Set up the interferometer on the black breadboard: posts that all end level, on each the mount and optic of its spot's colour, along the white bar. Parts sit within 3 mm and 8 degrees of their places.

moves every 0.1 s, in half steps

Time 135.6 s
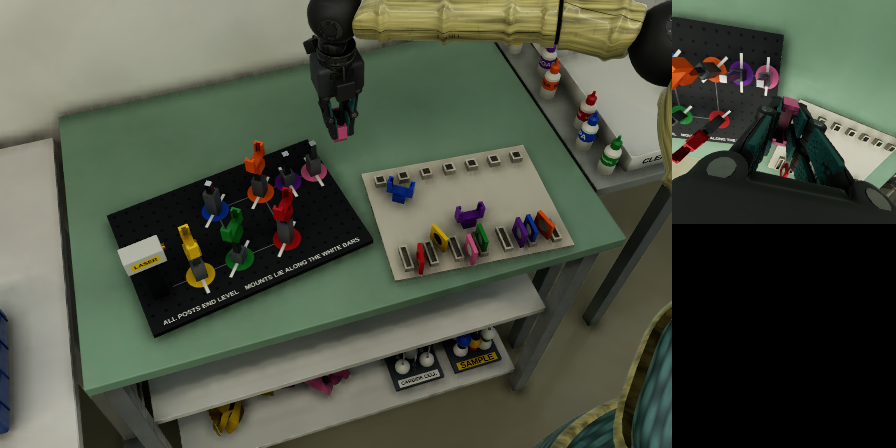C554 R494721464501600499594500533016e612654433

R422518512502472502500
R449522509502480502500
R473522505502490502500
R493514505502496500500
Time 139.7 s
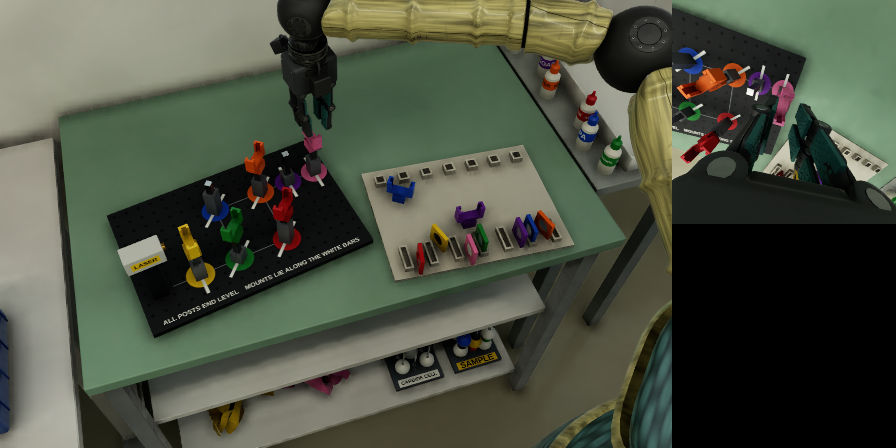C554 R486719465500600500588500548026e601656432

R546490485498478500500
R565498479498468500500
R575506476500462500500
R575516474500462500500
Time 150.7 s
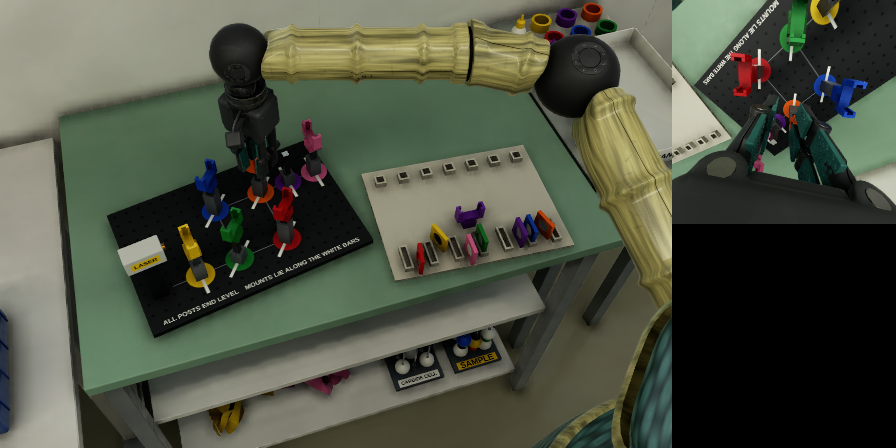C554 R465719441500600501415499553026e586666432

R617502492498528500500
R615502492498528500500
R615502494498526498500e611494514
R617502494498528498500e612496510
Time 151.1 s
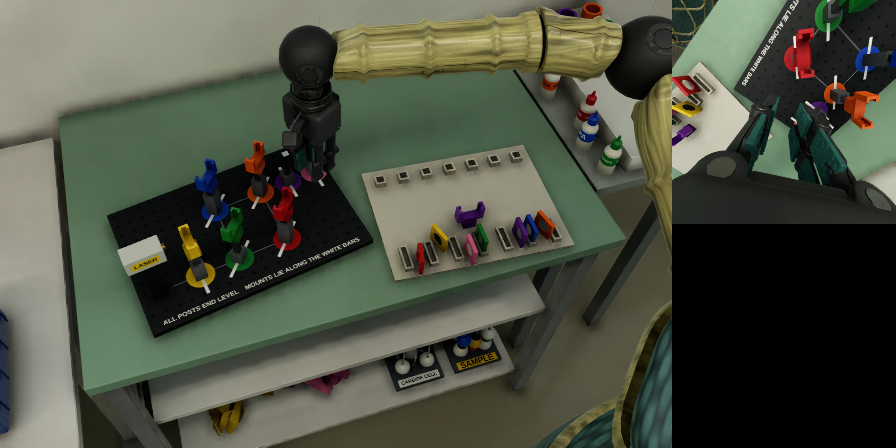C554 R489719439499600501427499569026e611663437

R617504494498528498500e612496504
R617504494498528500500
R613508494498528500500
R613516494498528498500
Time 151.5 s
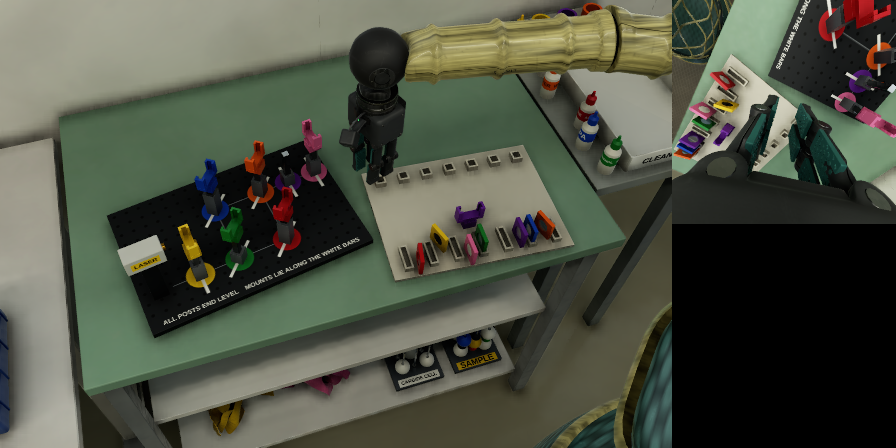C554 R514720438499600501443499582026e636663437

R609534495498526498500
R603548495498524498500
R601556495500524498500e594534490
R597558494500524498500
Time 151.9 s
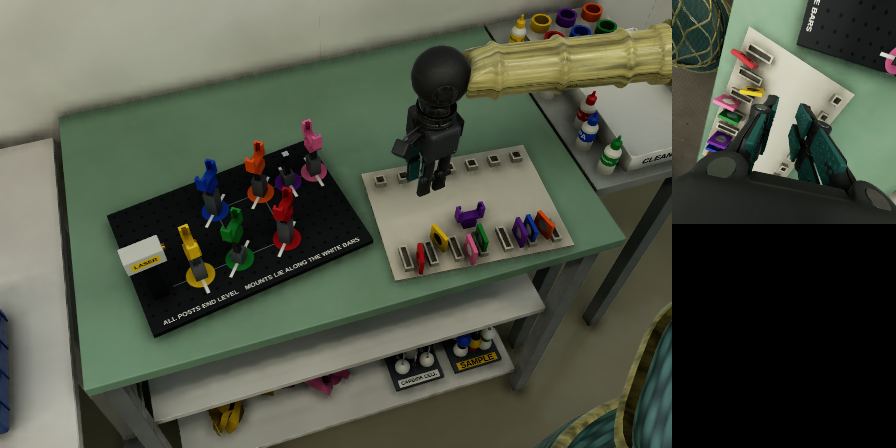C554 R537728436500600501460499592026e658667435

R593560496498522498500
R585556495498520498500
R565544497500516500500
R540530498500510500500
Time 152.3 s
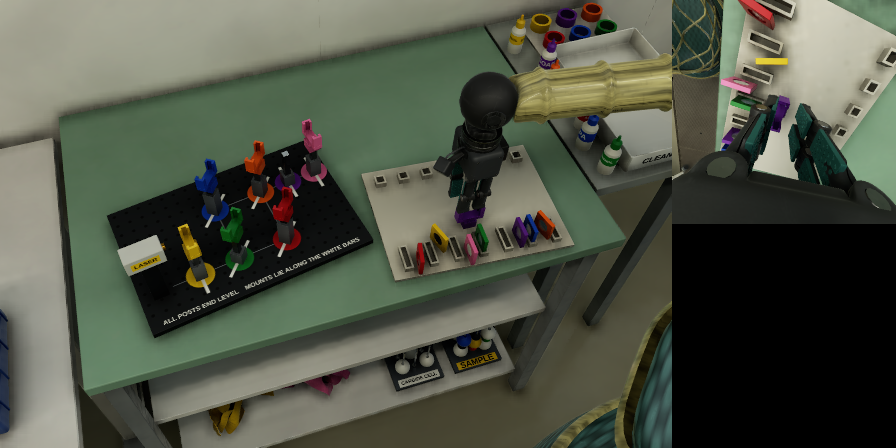C554 R555739435500600501474499597026e676674431

R516516500
R504508500498502498500
hold
hold
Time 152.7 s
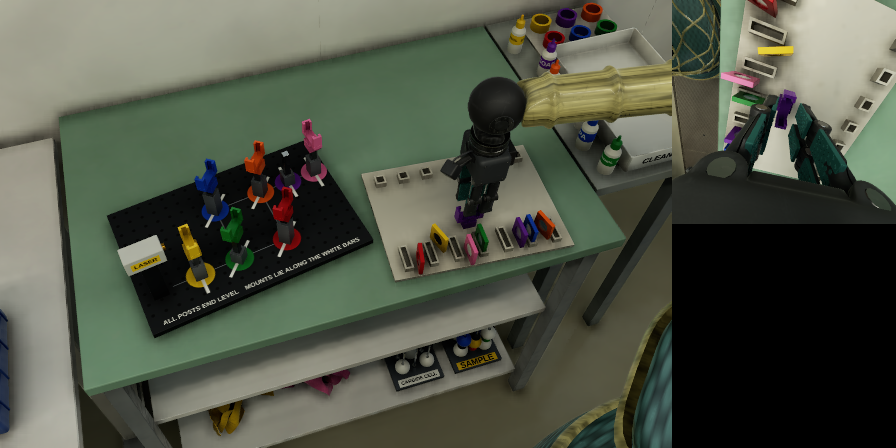C554 R558741435500600500476500597026e678675430

hold
hold
R496504502
R494504501
hold
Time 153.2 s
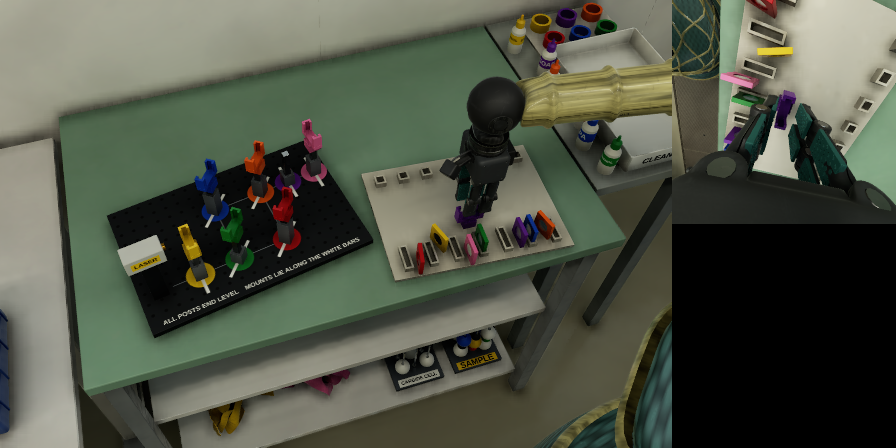C554 R557741435500600500476500597026e677675430

hold
hold
R500514502
R500524502502498500500
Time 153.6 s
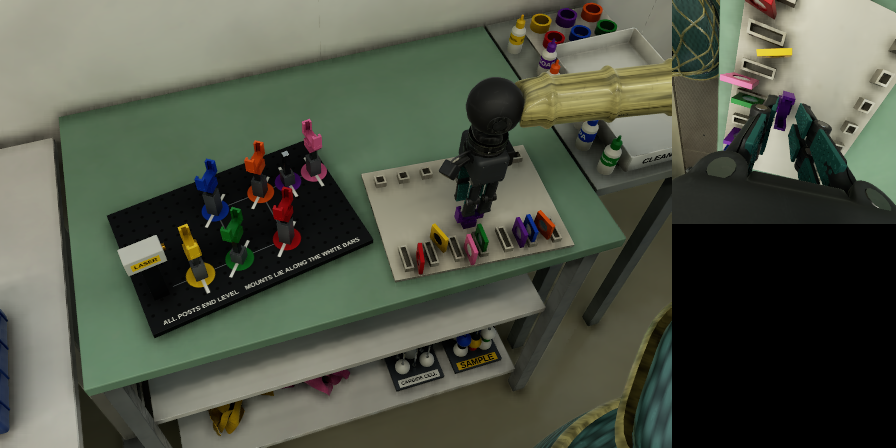C554 R557742435500600500476500597026e677675431

R500530502
R500530500
R500528500
R498524502
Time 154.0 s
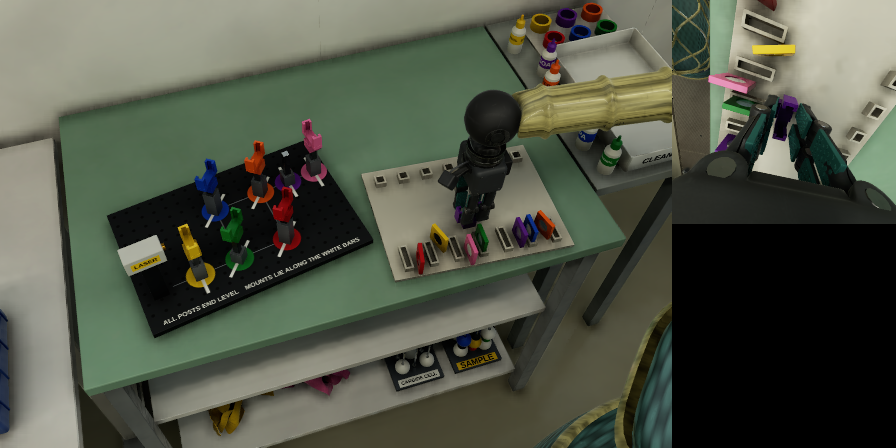C554 R557748435500600501475499597026e677677431

R498518502
R500514502
hold
hold
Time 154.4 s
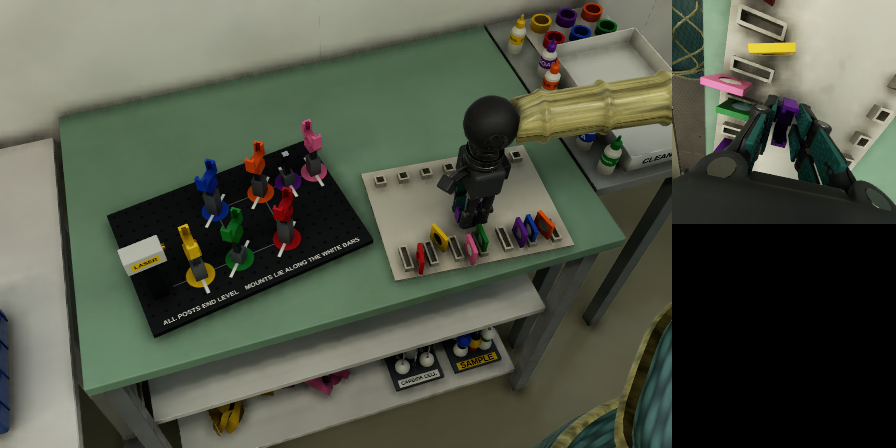C554 R557750435500600501475499597026e676678432

R500502502500500500487
hold
hold
hold
hold
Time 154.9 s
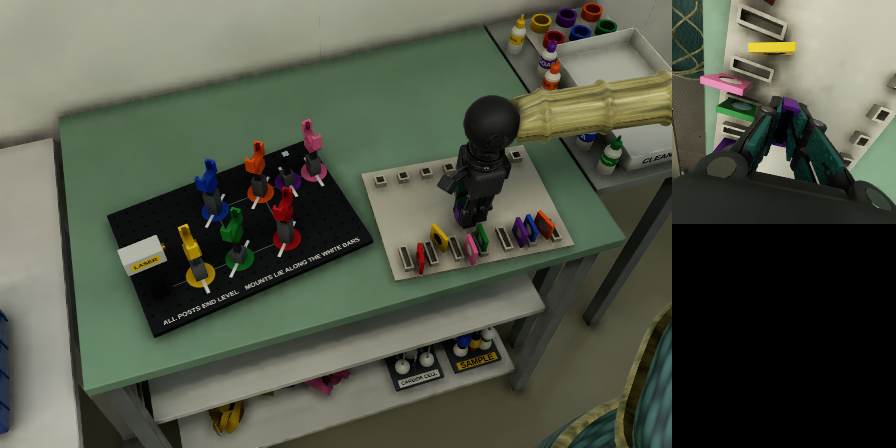C554 R557750435500600501475499597017e677678432

R498504500498500500495
hold
R500504502500500500500
R500504502
R500502502
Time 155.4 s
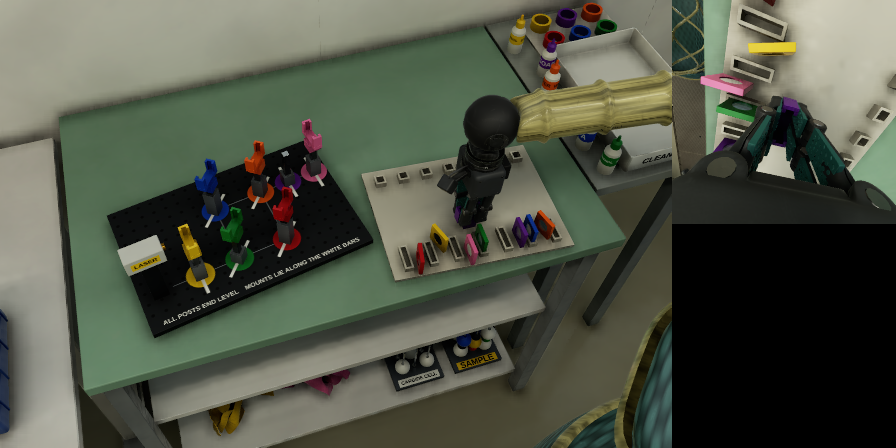C554 R557750435500600501475499597016e677678432

R496492502500502500500
R492478503500504500500
R471458509500512500500e475482505
R450442517500522500500
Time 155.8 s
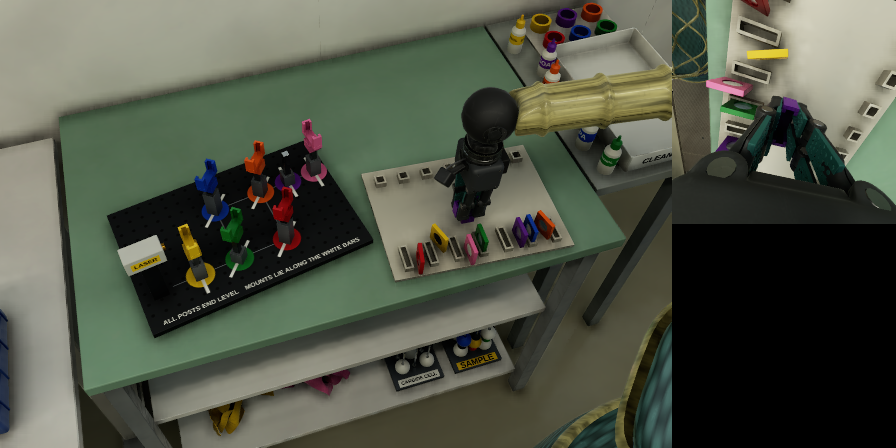C554 R555745436500600501480499598016e674676432

R429434521500530500500
R419430524500536500500
R417432525500538500500
R417432527500538500500
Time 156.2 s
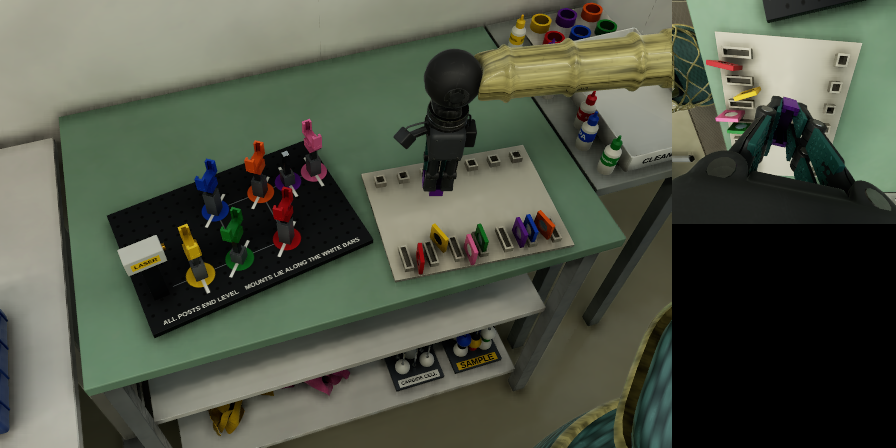C554 R538729441501600500505500600016e658666434

R415432525500538500500
R415438525502538500500e415462501
R415454525502538500500
R415472527500538500500
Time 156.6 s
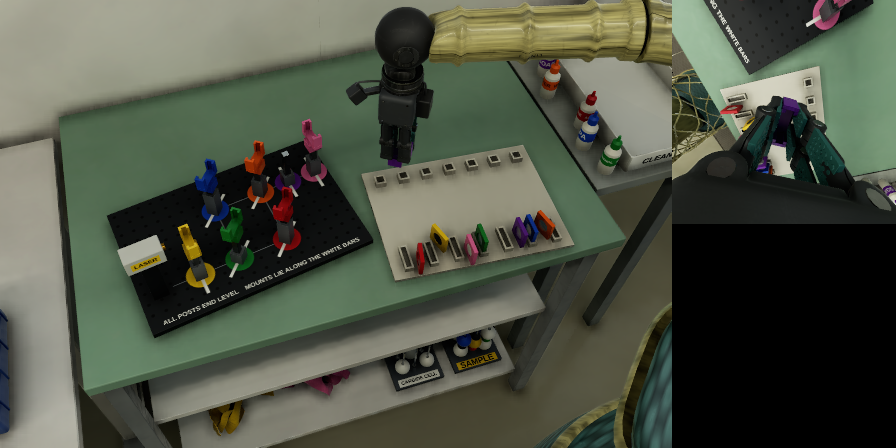C554 R520716446501600500533500594016e639657434

R415488527502538502500
R415500525502538502500
R417504525502538500500
R417504527502538500500
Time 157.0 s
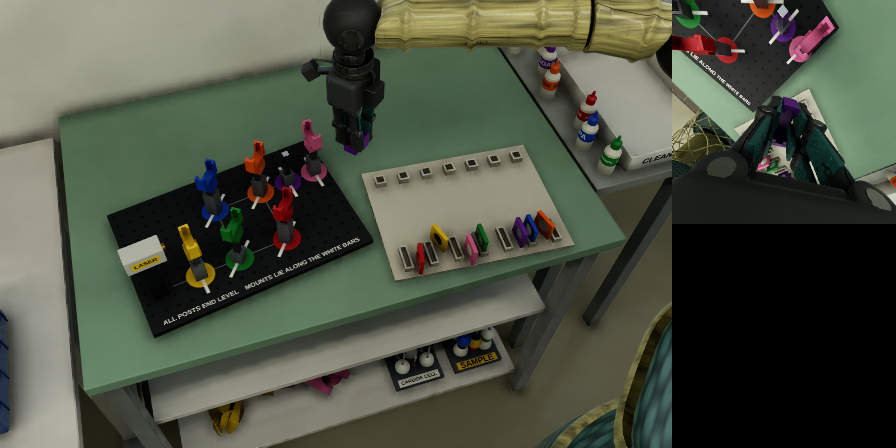C554 R501714451501600499559500581016e620654433

R417504527502538502500
R417506525502538502500
R417506527502538502500
R419506526502536502500
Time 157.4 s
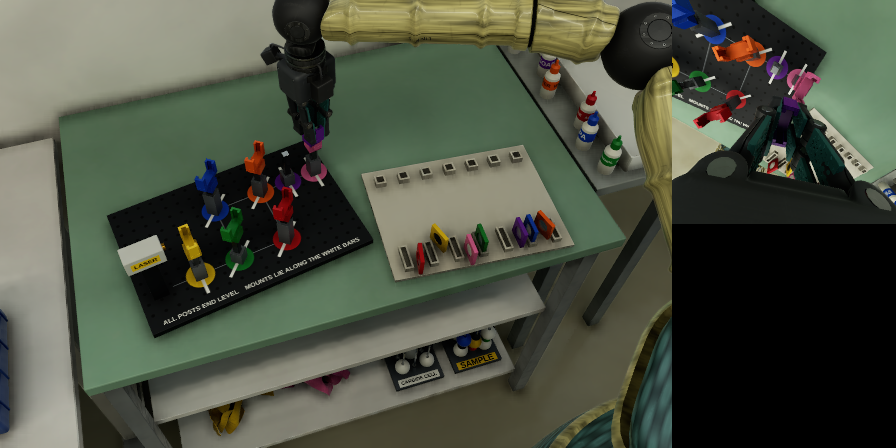C554 R482714456501600499580500560016e600654431

R433514521500530500500
R454526517502522500500
R477542512502512502500
R495552506
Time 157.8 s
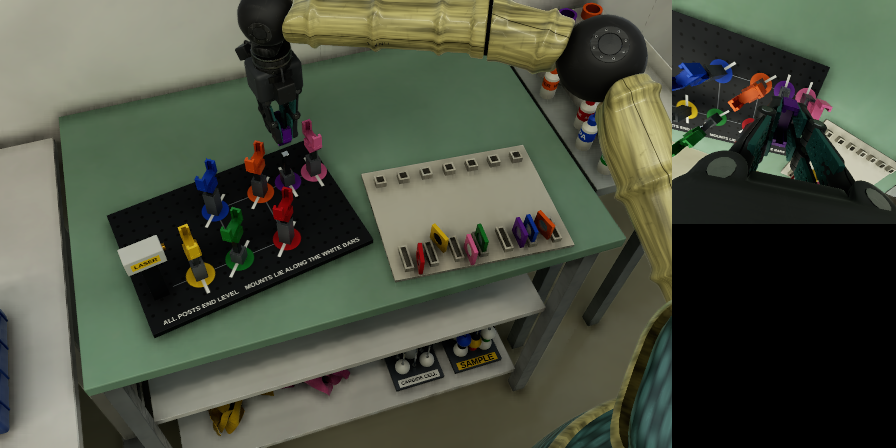C554 R471719459501600499589500546016e588657429

R504544502
R504530502
R502514500
R502506500
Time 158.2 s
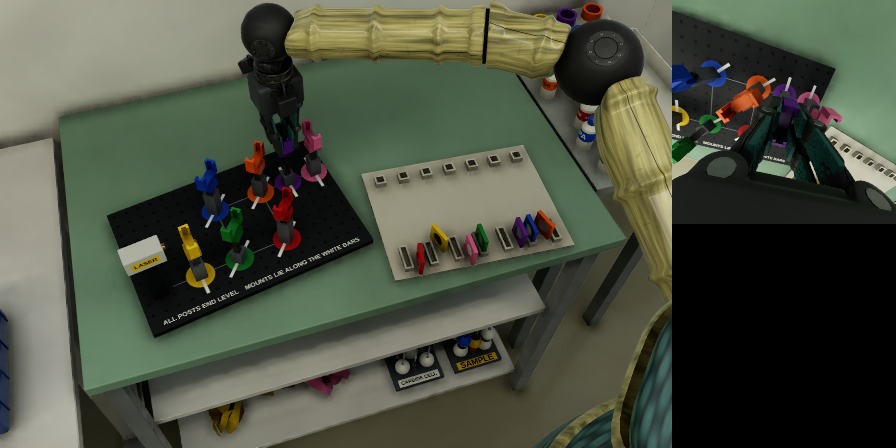C554 R471725459500600499589500546016e588660430

hold
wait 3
R504500500
hold
R504500500
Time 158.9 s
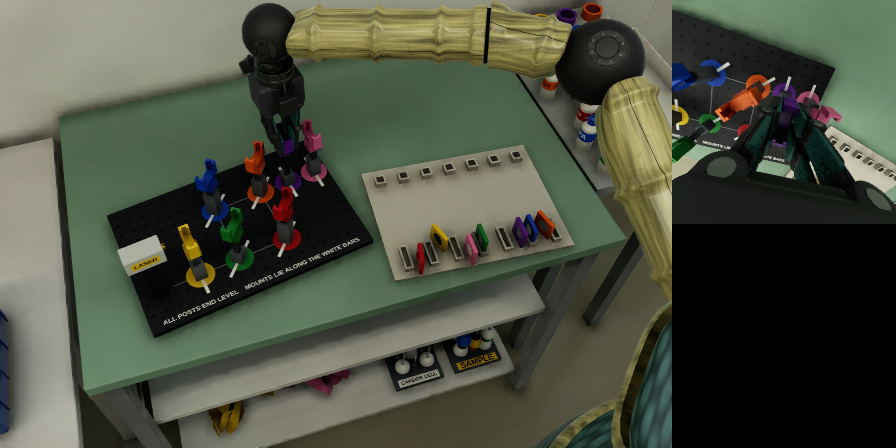C554 R471725459500600499589500546016e588660430

hold
hold
R502504502
R502508500
R502512500
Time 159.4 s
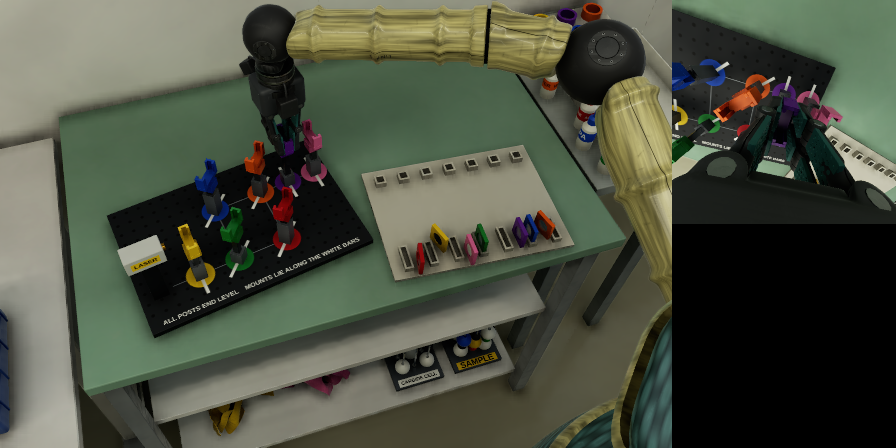C554 R472726459500600499589500546016e589660430

R502512502
R502512502
R502512500
R502512500
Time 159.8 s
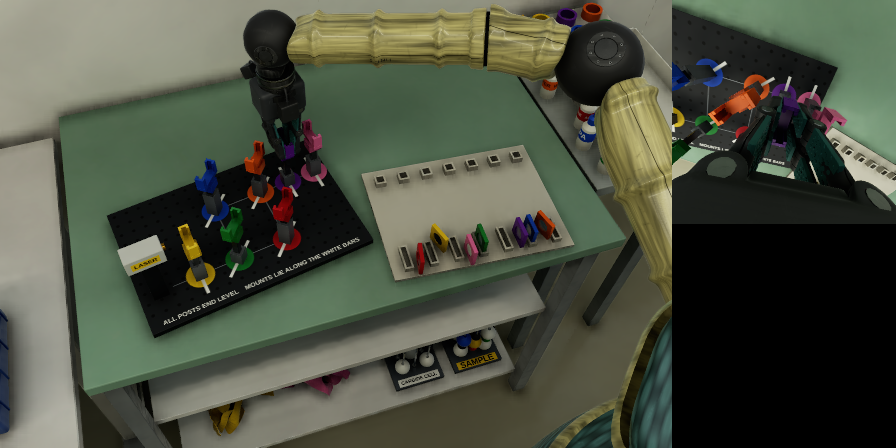C554 R472728459500600499589500546016e589661431

R502512502
R502512502
R502510500500500498500
R502504500
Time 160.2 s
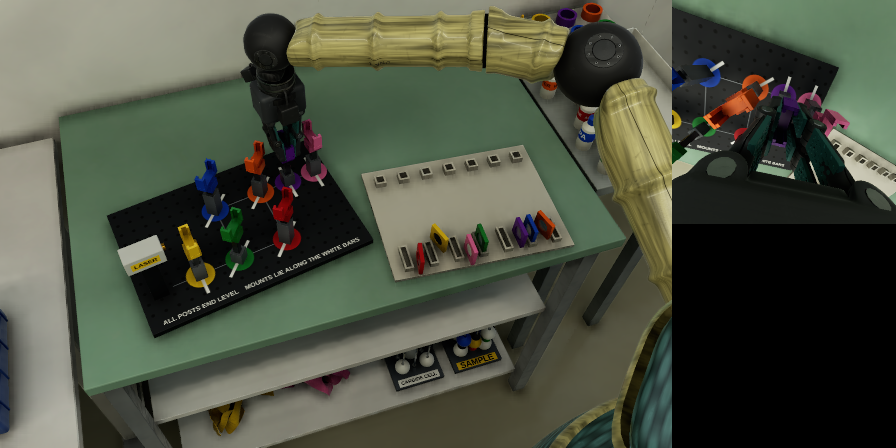C554 R472730459501600499589499546016e588661431

hold
hold
hold
R502504502500500500510
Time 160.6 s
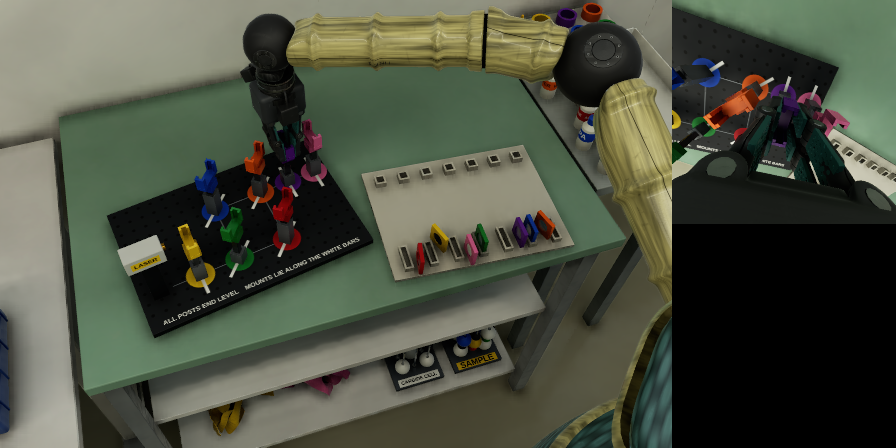C554 R472730459501600500589499546016e588661431

hold
hold
hold
hold
hold
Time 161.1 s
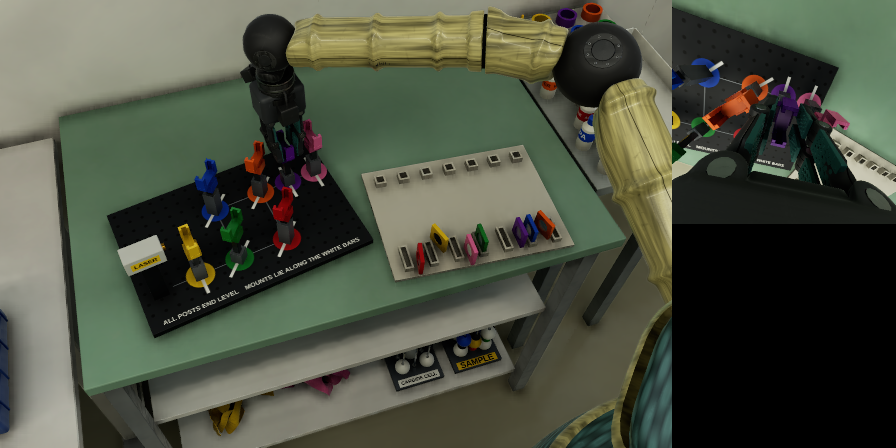C554 R472730459501600500589499546027e588661431

R500492500
R500478500
R502460500
R504452500
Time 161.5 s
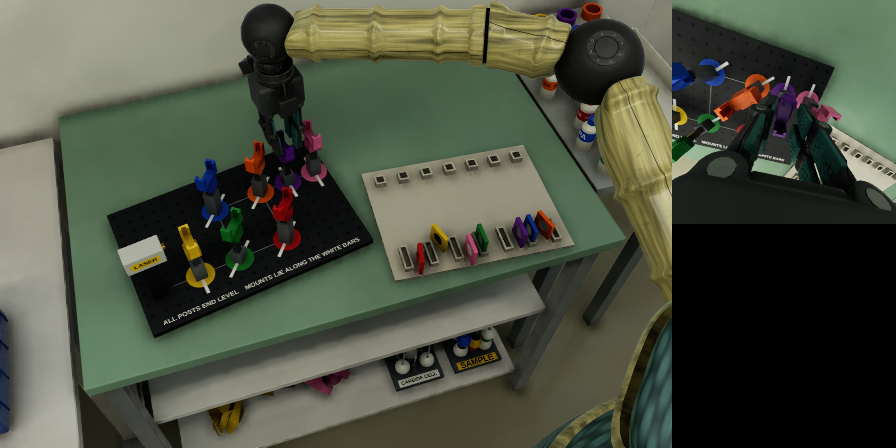C554 R472724459501600500589499546027e588659430

R506462499500498500500
R515482495500494500528
R539494488500486500500
R565498477500476502500
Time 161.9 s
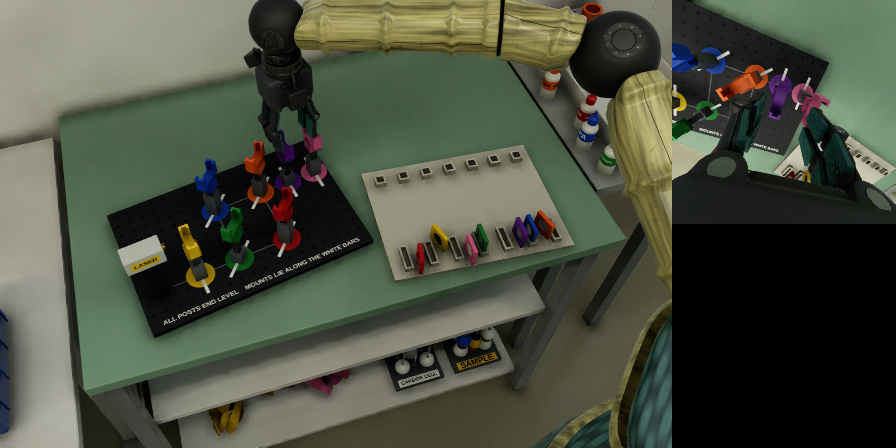C554 R477719457501600500585499553055e593656430

R586500467500468502500
R594502464498462500500e599498516
R596504464498460498500e601502515
R596504464498462498500
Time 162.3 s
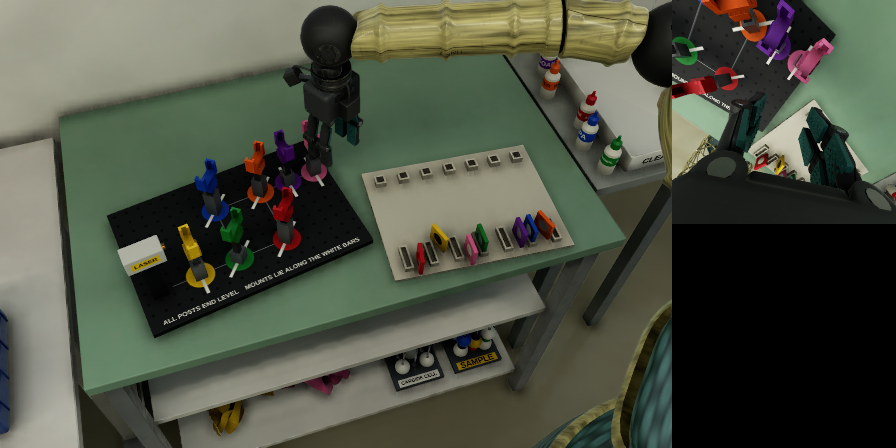C554 R494719450500600501570499572055e614655433

R596502464498462500500
R599504462498462500500
R598504464498462498500
R596504464498462498500
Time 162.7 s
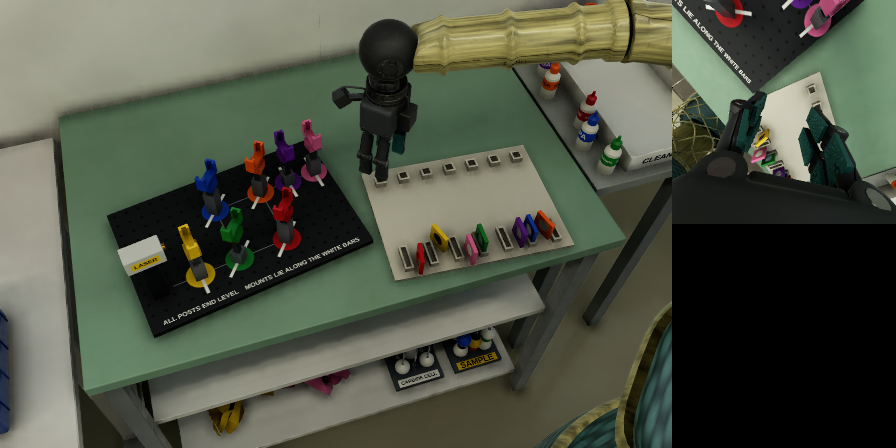C554 R518719441500600501544499590055e636655434

R594514464498460498500
R594526464498460498500
R592542465498462498500e593540496
R592554465498464500500
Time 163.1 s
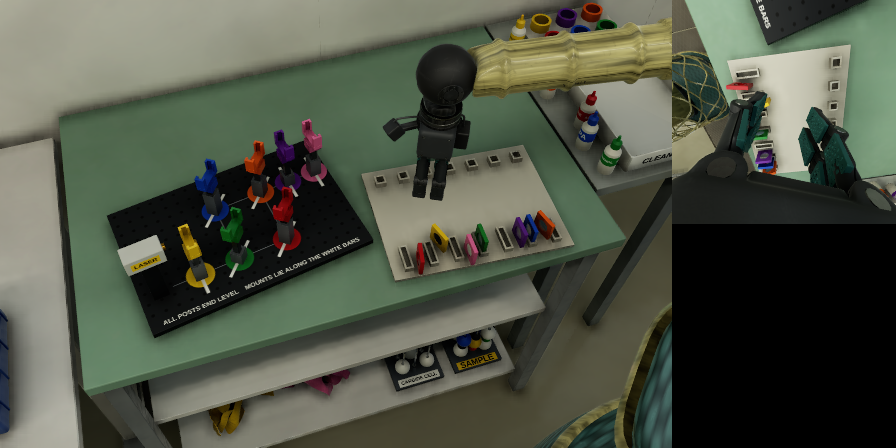C554 R538725434500600502517498599055e656661433

R588562467498464500500
R588566467498464498500
R586564467498466498500
R582558468498468498500
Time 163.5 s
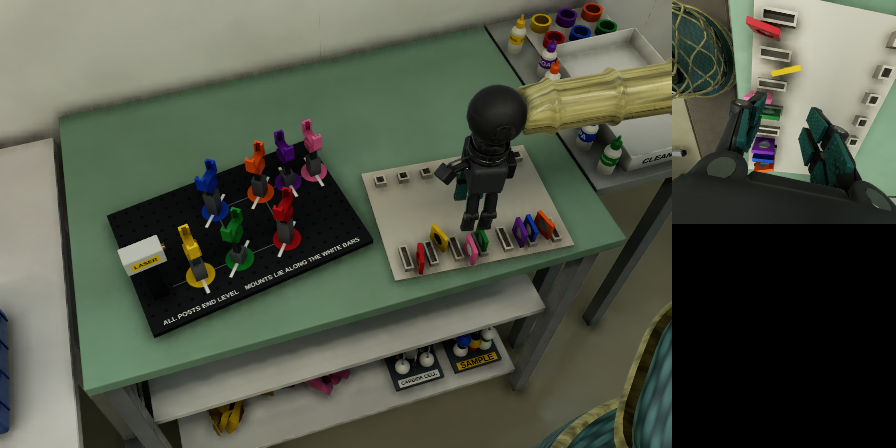C554 R557738426500600502490498600055e676671430

R563542474498474500500
R542528482498482500500
R519514494
R504506500500498498500
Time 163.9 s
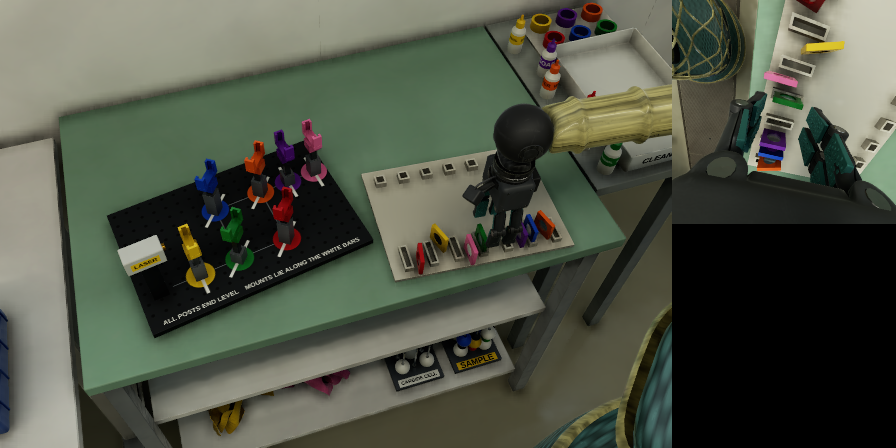C554 R566743423499600501479499598055e686676426

hold
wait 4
R498504502
hold
R498504502
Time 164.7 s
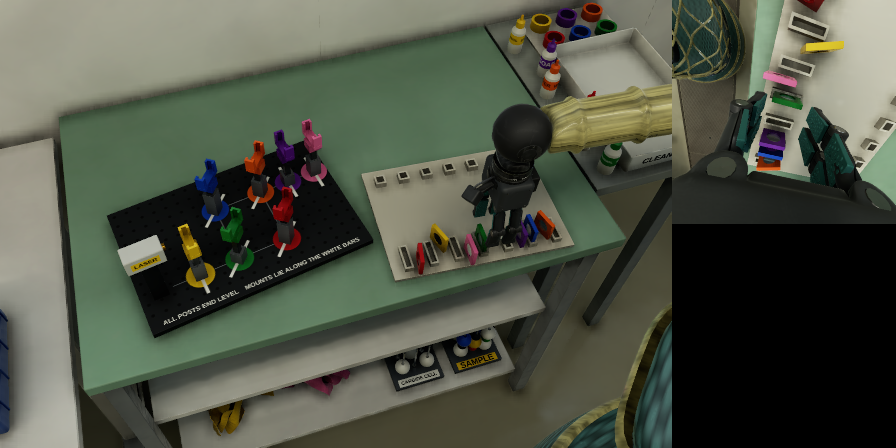C554 R565743423500600501479499598055e685676427

hold
hold
R498510502
R498518502500498498500
R500522502
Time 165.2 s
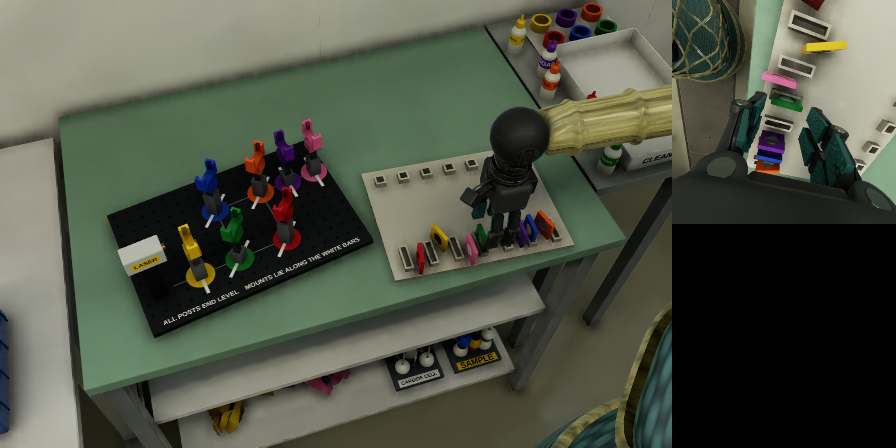C554 R565745424501600501479499598055e685676427

R500522502
R500522500e500514504
R498520500
R498514502
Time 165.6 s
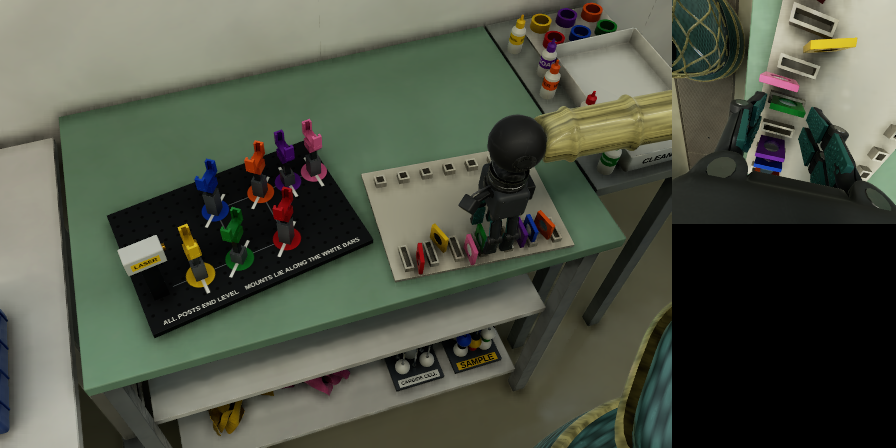C554 R565749424501600501479499598055e684679428

R500508502
R500506500
hold
hold
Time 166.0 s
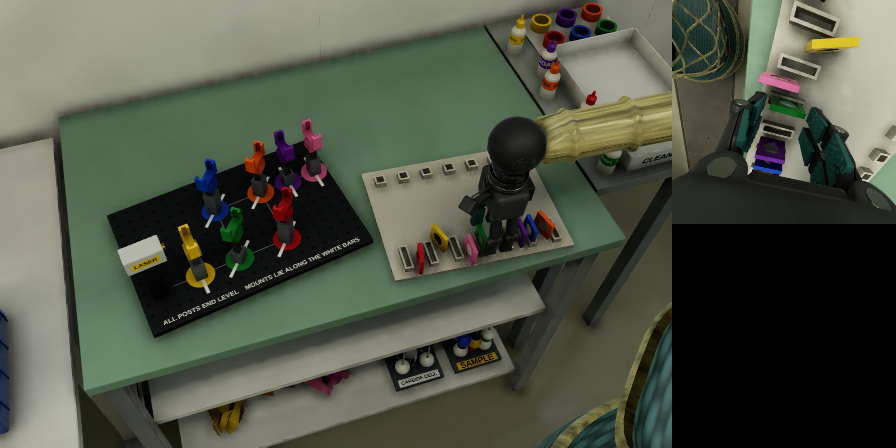C554 R565749423501600502479499598055e684679428

R500502502498500500482
hold
hold
R498504502
hold
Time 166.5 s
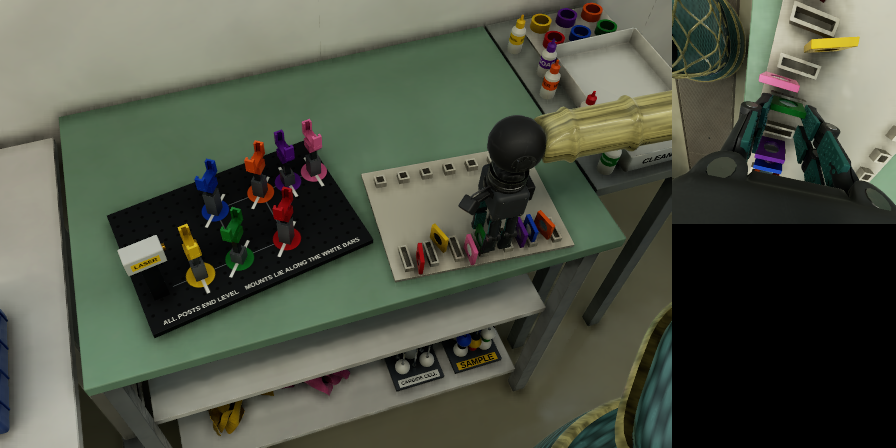C554 R565749423501600501479499598040e684679428

hold
hold
R500492502
R498478502
R496458500
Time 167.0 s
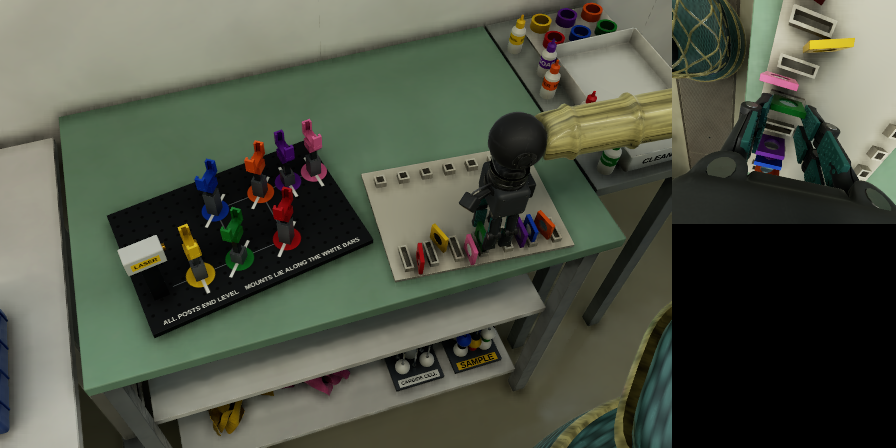C554 R565747424501600501479500598040e684678428

R492442501500502500500
R472432499500504500500
R450430497500506500500
R426434496500510498500e428450517
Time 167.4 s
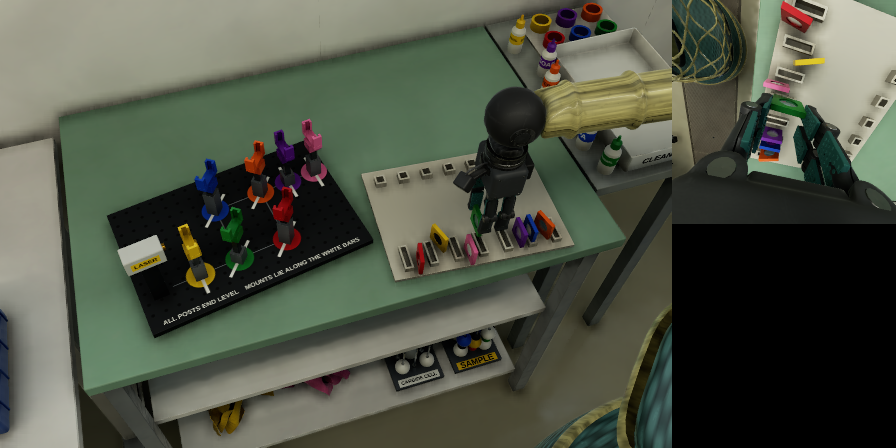C554 R559732423500600501481499598040e679670428

R412438495500512500500e412450519
R404440494500514500500e406448516
R404442494500514500500
R402448494500514500500
